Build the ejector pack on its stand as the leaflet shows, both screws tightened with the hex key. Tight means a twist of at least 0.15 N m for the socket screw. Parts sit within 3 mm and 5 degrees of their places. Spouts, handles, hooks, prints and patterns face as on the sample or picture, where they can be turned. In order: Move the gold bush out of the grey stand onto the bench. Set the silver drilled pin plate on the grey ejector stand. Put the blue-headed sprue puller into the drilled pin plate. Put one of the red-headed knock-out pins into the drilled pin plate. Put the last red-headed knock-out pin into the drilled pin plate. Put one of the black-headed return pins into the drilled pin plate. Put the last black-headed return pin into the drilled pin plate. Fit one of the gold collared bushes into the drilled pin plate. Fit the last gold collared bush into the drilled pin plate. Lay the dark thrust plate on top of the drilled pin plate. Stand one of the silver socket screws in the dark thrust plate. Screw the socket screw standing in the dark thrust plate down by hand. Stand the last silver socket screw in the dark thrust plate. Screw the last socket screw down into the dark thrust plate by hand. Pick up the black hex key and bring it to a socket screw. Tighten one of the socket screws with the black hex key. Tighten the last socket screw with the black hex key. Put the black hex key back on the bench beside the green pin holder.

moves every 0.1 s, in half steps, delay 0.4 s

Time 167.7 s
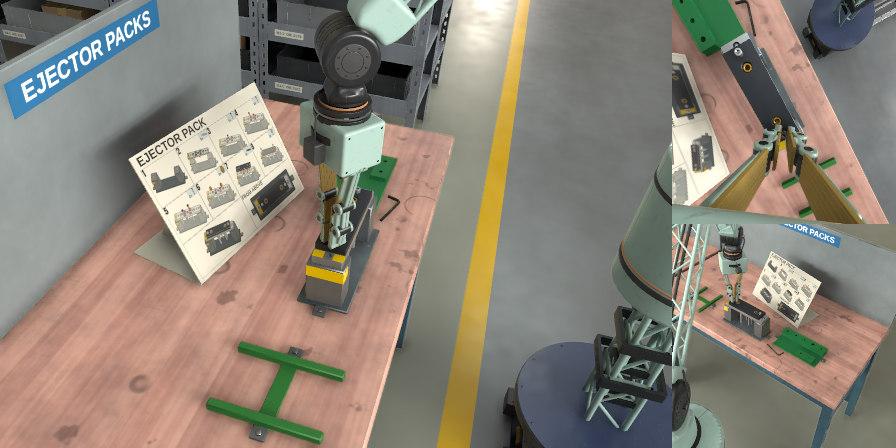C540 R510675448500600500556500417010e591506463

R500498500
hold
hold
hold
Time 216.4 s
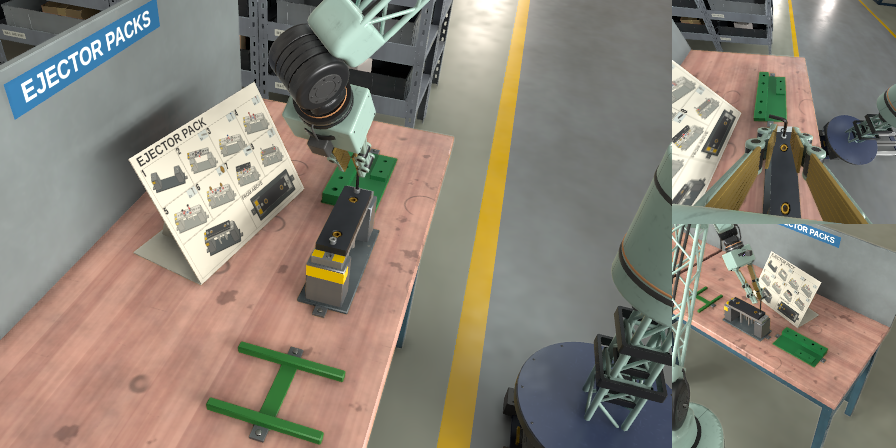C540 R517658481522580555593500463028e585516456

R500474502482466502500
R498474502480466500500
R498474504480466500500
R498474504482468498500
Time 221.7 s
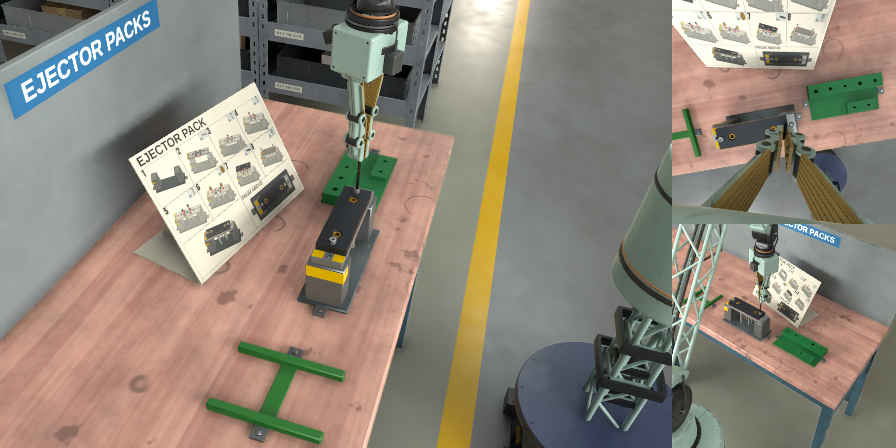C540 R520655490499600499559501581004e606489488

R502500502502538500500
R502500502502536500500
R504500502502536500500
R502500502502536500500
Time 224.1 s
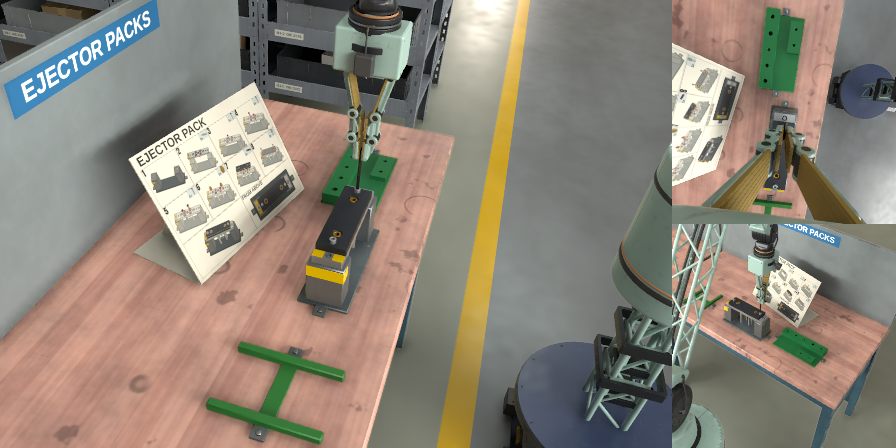C540 R522655490500600500596500473004e606488489

R500498500500494500500
R500498500
hold
hold
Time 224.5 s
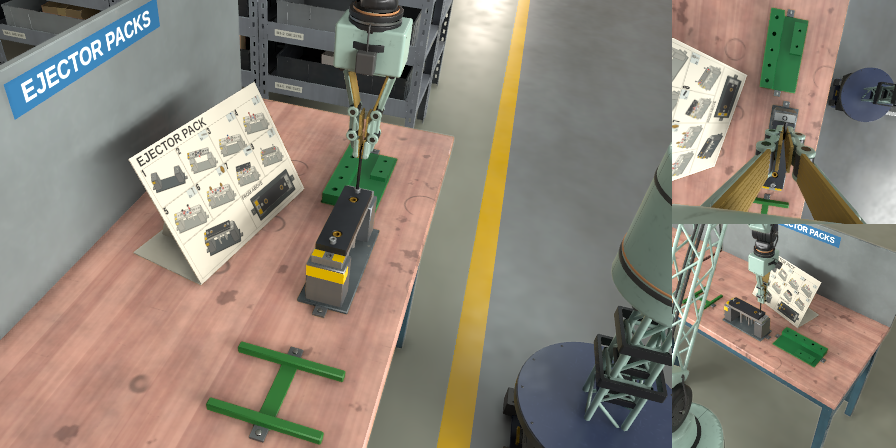C540 R522654490500600500597500476004e607488489

hold
R500492500
R500486496500498500500
R498486484500490500500
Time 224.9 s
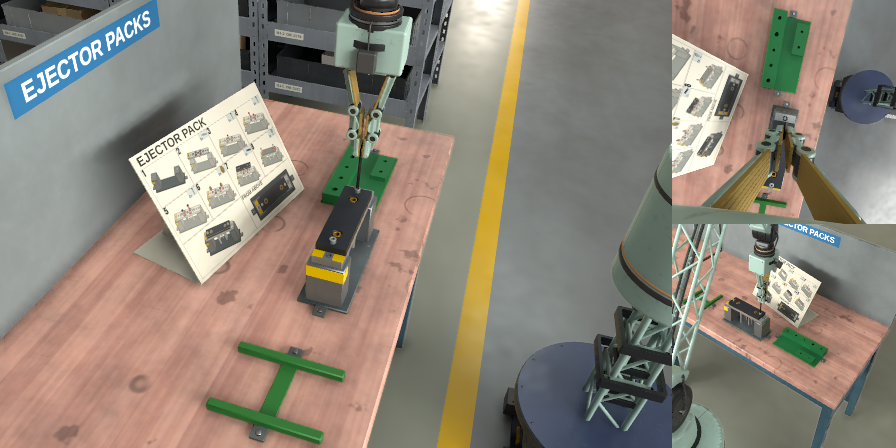C540 R522654490500600500598500478004e607488489

R492490468502478500500
R487492456502470500500
R485492450500464500500
R485492448498462500500
R485494446498462500500
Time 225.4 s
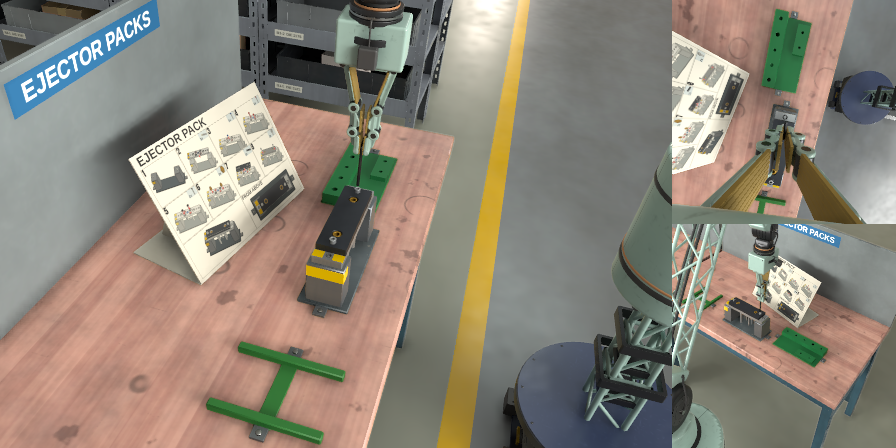C540 R522652489500600500598500481004e608487488

R485496446498462500500
R485496446498462500500
R485498446498462500500
R485500446498462500500
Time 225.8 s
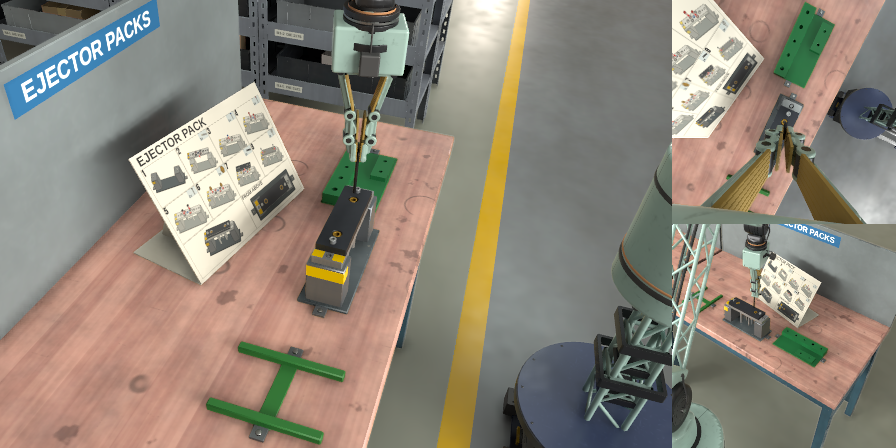C540 R519650480500600501600500505004e607488482

R485504448500462502500
R485504448498462500500
R485504446498462500500
R485504446498464500500
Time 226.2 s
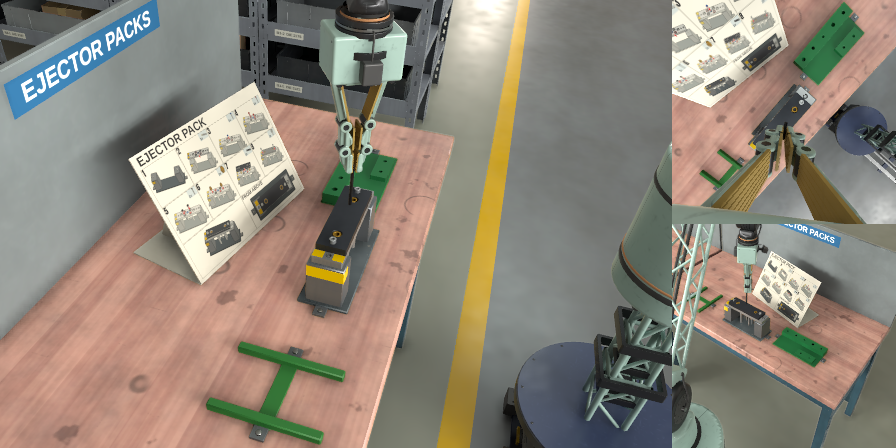C540 R516649469501600500595499532004e606489477

R487508446498464502500
R485510448498464502500
R485510454498466502500
R490508464500468500500
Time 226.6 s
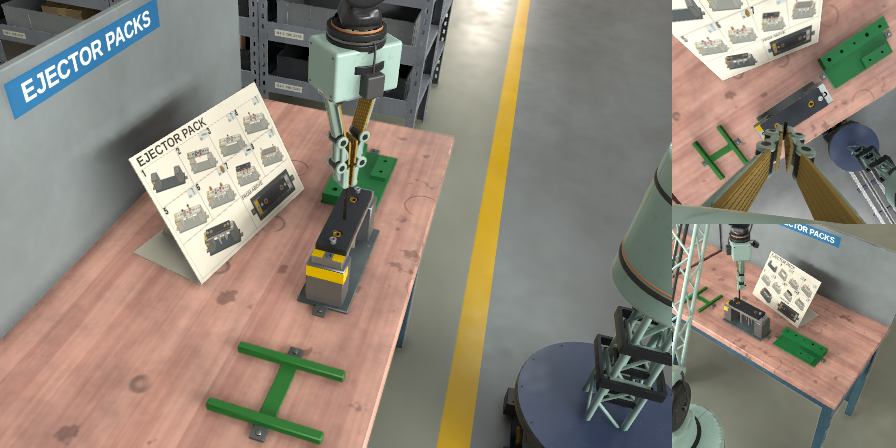C540 R513650458501600501582499557004e604492471

R496504478498450500500
R498500492498430500500
R500500500498418500500
R500500502498416500500
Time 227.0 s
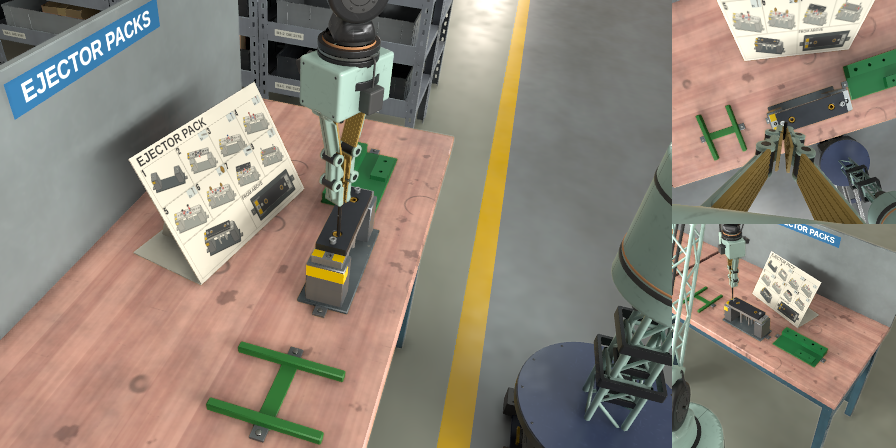C540 R510652447500600501565499576004e601495465

R500500500500416500500
R500500500500414500500
R500500500500416500500
R500500500500416500500
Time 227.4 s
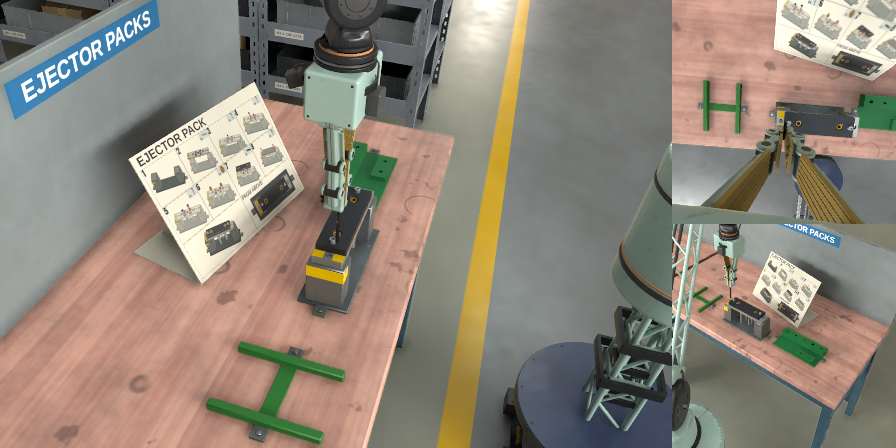C540 R510652444500600500533499594004e601496463

R500500500500416500500
R500500500500414500500
R500500500500414500500
R500500500500416500500
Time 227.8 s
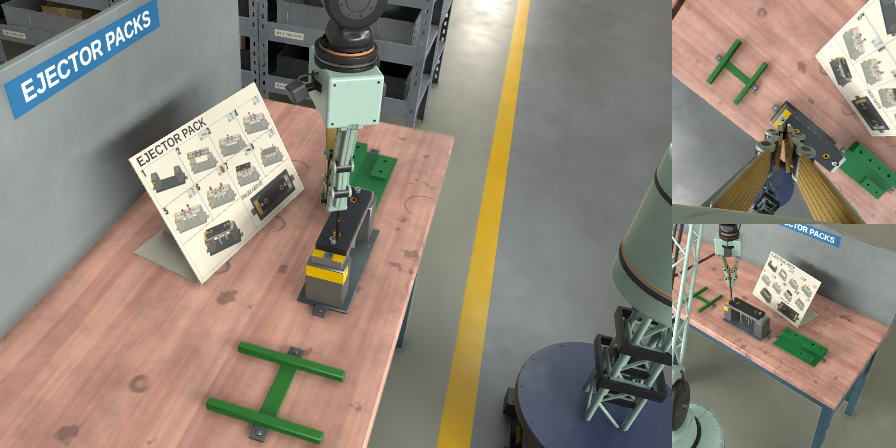C540 R510652444500600500466500594004e601496463

R500500500500426500500
R500500500500446500500
R500500500500468500500
R500500500500482500500
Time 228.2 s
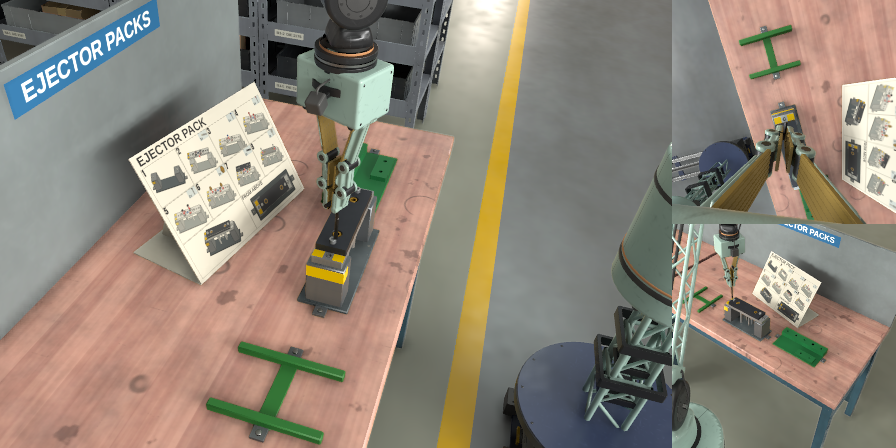C540 R510652444500600500418500558004e601496463

R500500500500490500500
hold
hold
hold
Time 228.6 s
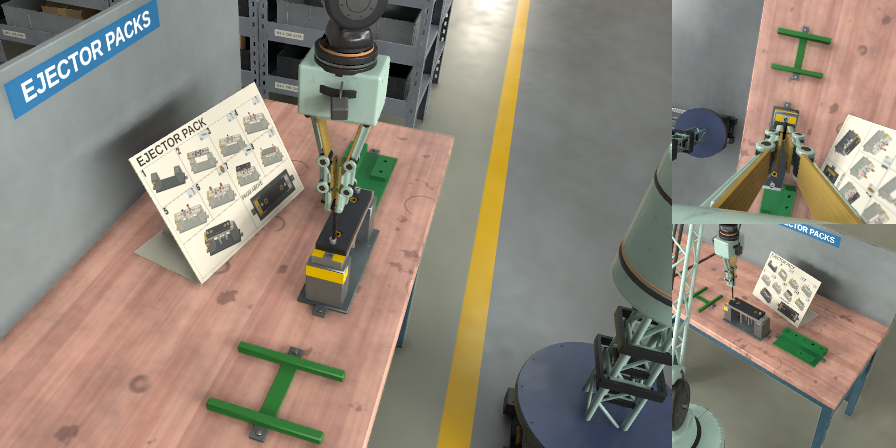C540 R510652444500600500402500520004e601496463

R498502506500502500500
R498506510
R498510510
R500510504
R500508500
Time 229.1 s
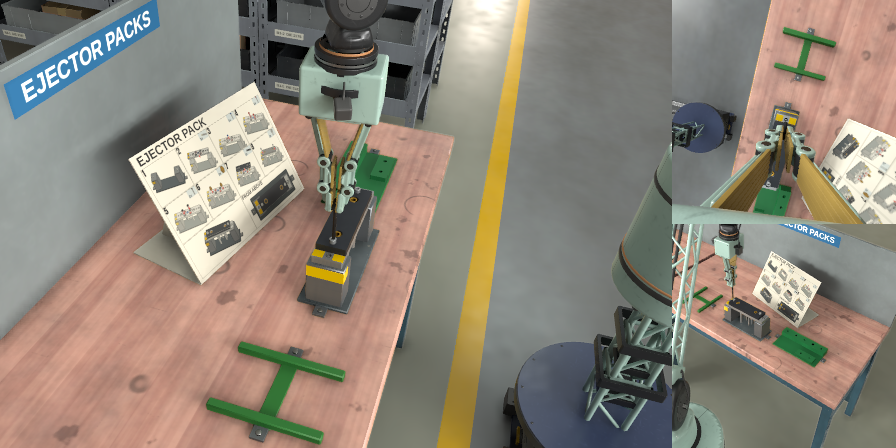C540 R510653444500600500401500516004e601496463

R500508500
hold
R500504500
hold
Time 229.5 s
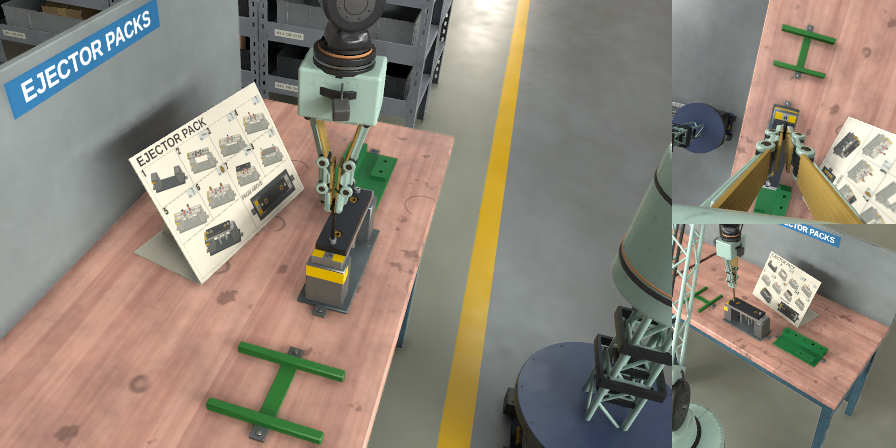C540 R509654446500600500401500517004e600496464

hold
R500500500500516500500
R498500500500530500500
R498500502500538500500
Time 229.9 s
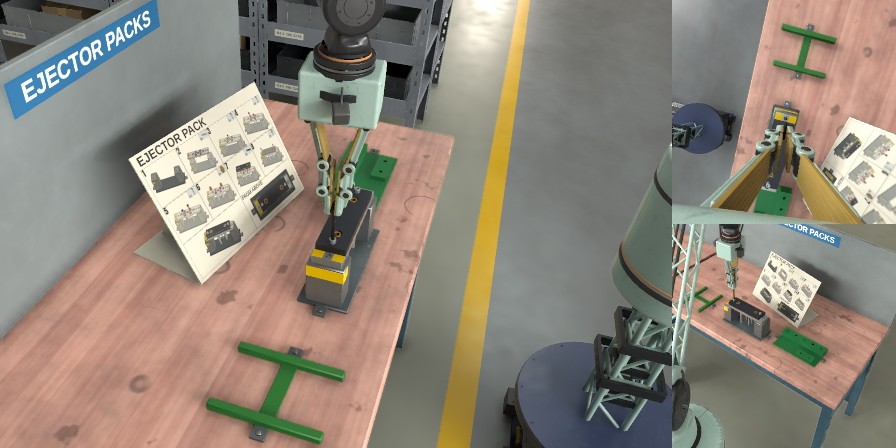C540 R509655446500600500401500517004e599497464

R498500502500538500500
R498500502500538500500
R498500500502536500500
R498500500502536498500
